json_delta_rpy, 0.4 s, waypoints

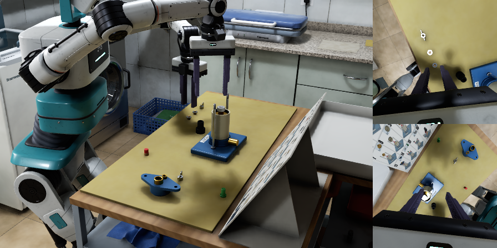R 532 -117 233, 1 1 -100, -98 -19 -1, 73. L 428 153 79, 0 0 -100, 87 -49 0, 36. Base. Camera 636 -1382 713, -13 90 -42, 99 14 1

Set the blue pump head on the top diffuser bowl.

{"right": {"position": {"x": -42.6, "y": -85.3, "z": -21.2}, "rotation": {"roll": -0.4, "pitch": 0.7, "yaw": 16.2}, "grip": 0.64}, "left": {"position": {"x": 0.1, "y": -0.2, "z": 0.1}, "rotation": {"roll": 0.2, "pitch": 0.0, "yaw": 0.0}}, "base": {"forward": 0.0, "left": -0.1, "turn_left": 0.0}}
